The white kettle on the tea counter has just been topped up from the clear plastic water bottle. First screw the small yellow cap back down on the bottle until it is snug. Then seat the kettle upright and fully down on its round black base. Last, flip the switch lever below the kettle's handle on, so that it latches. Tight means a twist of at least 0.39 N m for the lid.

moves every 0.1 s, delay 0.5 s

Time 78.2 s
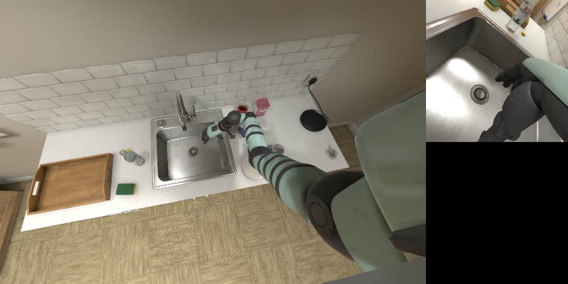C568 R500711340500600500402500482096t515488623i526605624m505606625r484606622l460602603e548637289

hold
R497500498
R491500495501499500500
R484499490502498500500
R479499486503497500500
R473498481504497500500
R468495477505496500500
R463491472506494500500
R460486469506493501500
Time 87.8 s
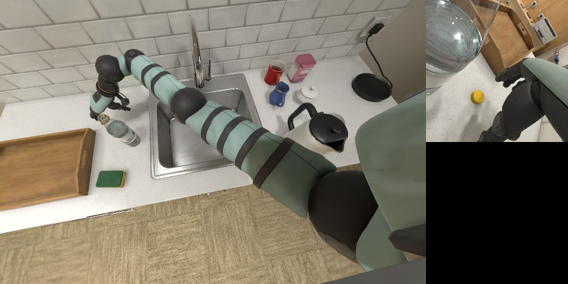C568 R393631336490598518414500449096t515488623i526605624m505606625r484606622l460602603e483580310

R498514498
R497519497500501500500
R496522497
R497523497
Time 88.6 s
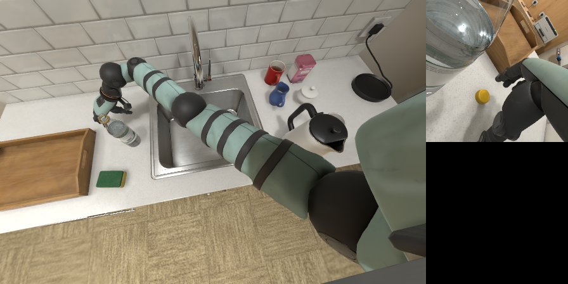C568 R392637336490598518414500450096t515488623i526605624m505606625r484606622l460602603e483582308

R500506500
hold
hold
R500500500t500502501i500498501m500498500r500498500l500499501
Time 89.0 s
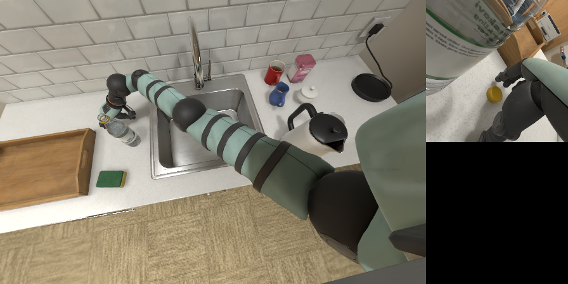C568 R391647335490598518413500450096t515488623i526605624m505606625r484606622l460602603e483586306

R501497500500501499500t500505501i499495501m500495500r500495500l501496502
R502497500499502499500t500508501i499492501m500492500r501492500l501494503
R503499501498503499500t500509500i499491500m500490500r501491500l501493503
R503500502497504498500t500510500i499491500m500489500r501490500l501494503
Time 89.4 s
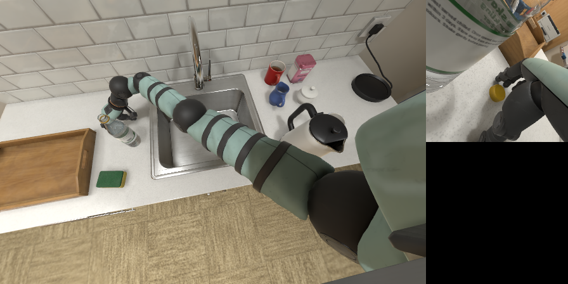C568 R391649335489598518413499450096t515488623i526606624m505606625r484606622l460602603e483586306

R503500502497504498500t500510500i499490500m500489500r501490500l501494502
R504500502498504499500t500510500i499489500m500490500r501489500l502493502
R504500502498504499500t500511500i499489500m500490500r501489500l502491501
R504500501497503499500t500511500i499490500m500489500r501490500l502491501
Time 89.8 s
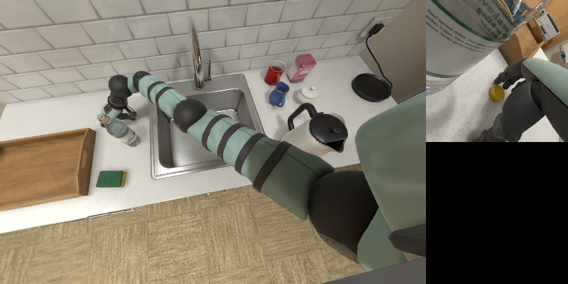C568 R391648335490598517412500452089t515495624i525598626m505599625r485599622l461597606e484587306

R503500502497503499500t500501500i500499500m500499500r500495500l502493500
R504501502497504499500t501515498i499493499m500496499r500495500l501493500
R503500501497504499500t500499500i500498500m500498500r500499500l500499500
R503500501497504498500t500501500i500495500m500495500r500497500l500498500
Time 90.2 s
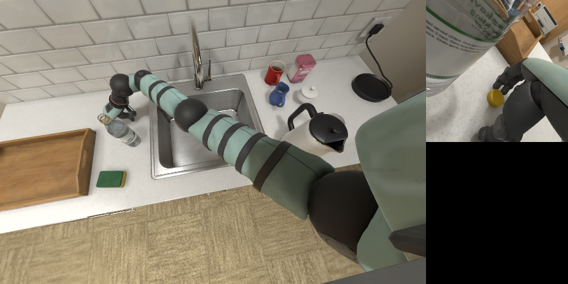C568 R393648335493599514410500456066t515506624i524587625m505587625r486587622l463589609e484587307

R503500501497504498500t499502500m500499500l501498500
R504500501498503499500t501520496i499491498m500497499
R504500502498503499500t500499500i500499500m500499500
R503500502497504499500t500495501l500499500
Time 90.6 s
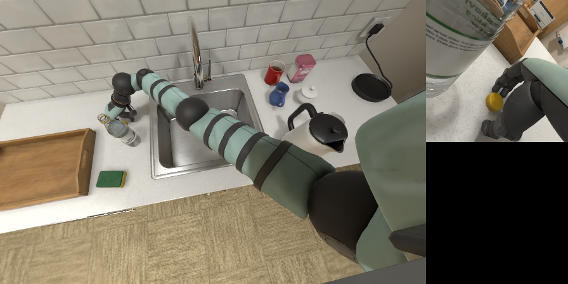C568 R395648336495599509407499462043t516520624i523577625m505579625r487577622l466577609e485587308

R503499502497504499500m500500501
R504500501497504499500
R503501501497503499500m500499500
R502500501498502499500
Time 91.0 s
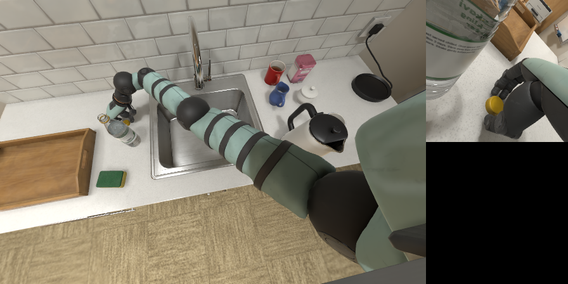C568 R396648336498600506406500467029t516528622i523571624m505575625r487575622l466576609e486587308

hold
R500500500
hold
Rt500501500i500499500m500498500r500498500l500498500
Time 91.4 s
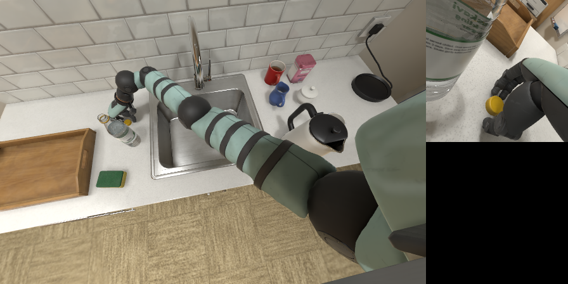C568 R398648337500600501404500473039t515520624i523574625m505575625r487575622l466575609e487587309

R500501500t500505500i500495500m500495500r500495500l501495500
Rm500495500r500495500l501495500
Rt500504500i500495500m500495500r500495500l501495500
Rt500503500i500495500m500495500r500495500l501495500
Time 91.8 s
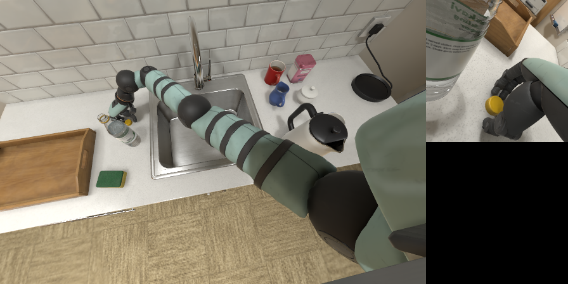C568 R398648337500600500403500474039t515520624i523574625m505574625r487575622l466575609e487586310

Rt500503500i500496500m500495500r500495500l501495500
Rt500499500i500495500m500499500r500495500l501495500
Rt500503499i500499499r500495500l501496500
Rt501510498i500497499m500498499
